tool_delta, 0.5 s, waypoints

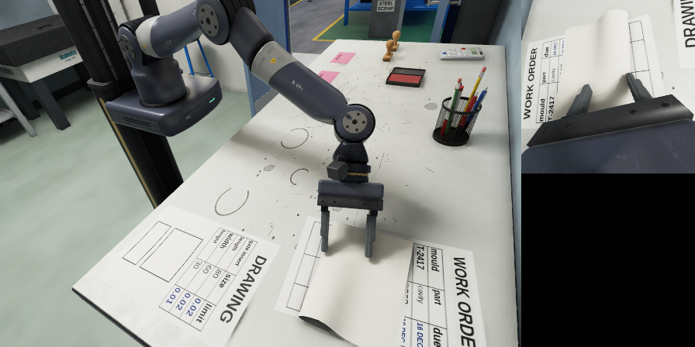R 101 463 319, -16 73 -66, -97 0 23, 65. Camera 480, -8 64 76, 99 12 0

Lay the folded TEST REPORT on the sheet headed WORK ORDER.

R493506503504498496491
